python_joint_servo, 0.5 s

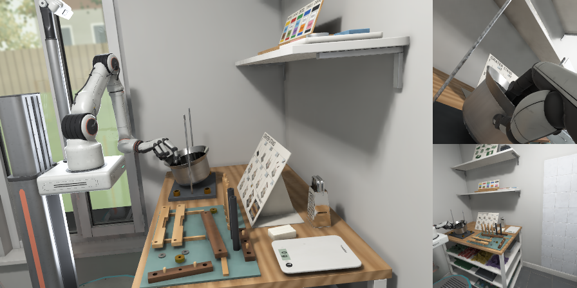R joints -70 37 138 -112 98 145, 422 197 132, 62 -32 -72, 64 -32 69, 0, tips 27 60 174, 32 83 178, 8 76 175, -14 61 80, -31 60 73. Torso joints 586. Base. Camera 591 -1390 554, 3 98 -21, 100 -5 -8
arm.servo_j([-1.226, 0.649, 2.406, -1.955, 1.711, 2.528])
arm.gripper.move(0.000)
arm.move_thumb(0.027, 0.060, 0.174)
arm.move_index(0.032, 0.083, 0.178)
arm.move_middle(0.008, 0.076, 0.175)
arm.move_ring(-0.014, 0.061, 0.080)
arm.move_little(-0.031, 0.060, 0.073)
torso.move(0.586)
base.move(0.000, 0.000, 0.000)

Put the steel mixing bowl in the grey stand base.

arm.servo_j([-1.172, 0.543, 2.346, -1.867, 1.587, 2.228])
arm.move_thumb(0.027, 0.085, 0.163)
arm.move_index(0.031, 0.067, 0.172)
arm.move_middle(0.007, 0.063, 0.167)
arm.move_ring(-0.014, 0.060, 0.080)
arm.move_little(-0.030, 0.059, 0.072)
